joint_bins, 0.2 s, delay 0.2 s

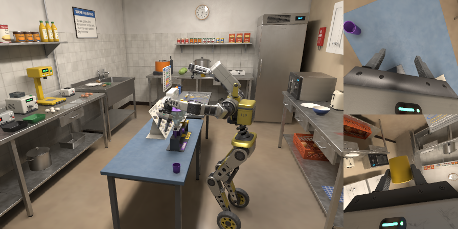R joints 129 24 -136 39 -116 113 87, 504 -507 512, -24 -88 -41, 96 -27 0, 53. L joints 124 63 -124 100 80 -90 -77, 467 423 226, 15 39 -91, 94 -35 0, 80. Torso joints 368. Base. Camera -380 1786 875, 46 -83 -32, -88 -48 -2

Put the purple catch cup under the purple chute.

128 128 128 128 128 128 128 99 113 144 122 143 94 114 157 184 128 128 128 128
